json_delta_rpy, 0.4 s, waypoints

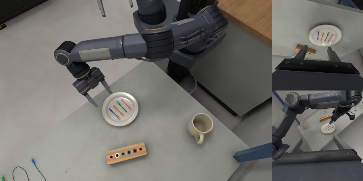R 331 -76 1138, 38 80 -46, 81 -53 -24, 110. L 589 116 960, -5 57 -82, -100 -10 -1, 70. Camera 660 451 1625, -27 -36 -89, -76 65 -4

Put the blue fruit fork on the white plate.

{"right": {"position": {"x": -0.5, "y": 0.6, "z": 0.2}, "rotation": {"roll": -0.1, "pitch": 0.0, "yaw": 0.0}}, "left": {"position": {"x": 1.1, "y": -9.4, "z": 22.5}, "rotation": {"roll": -2.4, "pitch": 0.1, "yaw": 0.3}, "grip": 0.82}}
